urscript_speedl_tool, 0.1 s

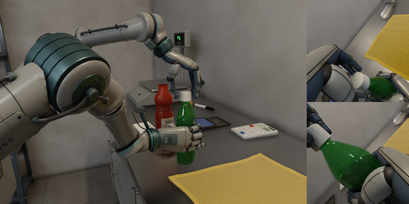R 104 271 691, 48 11 87, 87 0 -49, 33, tips 15 24 121, 21 73 123, 4 71 121, -12 74 119, -28 100 99. L 89 159 668, 0 100 0, -100 0 4, 41, tips 15 -20 122, 21 -75 123, 4 -76 123, -12 -76 119, -27 -78 107. Camera 374, -1 26 97, 100 5 0

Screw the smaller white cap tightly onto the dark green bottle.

speedl(in_tool([0.000, 0.000, 0.001, 0.00, 0.00, 0.00]), a=5) # right
rq_move(206) # right
set_thumb([0.000, 0.000, 0.000]) # right
set_index([0.000, 0.000, 0.000]) # right
set_middle([0.000, 0.000, 0.000]) # right
set_ring([0.000, 0.000, 0.000]) # right
set_little([0.000, 0.000, 0.000]) # right
speedl(in_tool([0.005, 0.002, 0.003, 0.02, 0.04, -1.79]), a=5) # left
rq_move(143) # left
set_thumb([0.000, 0.000, 0.000]) # left
set_index([0.000, 0.000, 0.000]) # left
set_middle([0.000, 0.000, 0.000]) # left
set_ring([0.000, 0.000, 0.000]) # left
set_little([0.000, 0.000, 0.000]) # left
